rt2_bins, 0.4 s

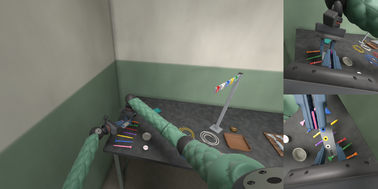R 865 -301 95, -11 19 -98, 88 47 0, 31. L 831 -242 155, 32 -92 -22, -94 -33 4, 6. Camera 145 -46 848, 75 -39 -54, -46 -89 0

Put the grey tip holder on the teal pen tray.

0 129 128 128 128 128 128 255 131 118 114 128 128 128 255
